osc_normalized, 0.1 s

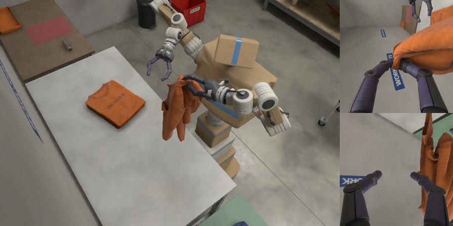R 368 -164 570, 79 45 -42, -52 85 -7, 60, tips 0 -39 146, 0 38 147. L 414 103 797, 26 -93 -26, -6 25 -97, 0, tips 0 9 147, 0 -7 148. Base. Camera 888 606 1558, -36 -45 -82, -80 60 3

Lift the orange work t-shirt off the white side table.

[0.000, 0.000, 0.000, 0.000, 0.000, 0.000, 0.05, 0.000, 0.000, 0.000, 0.000, 0.000, 0.000, 0.054, 0.024, -0.030, 0.000, 0.000, 0.000, 1.00, 0.000, 0.000, 0.000, 0.000, 0.000, 0.000, 0.000, 0.000, 0.000]
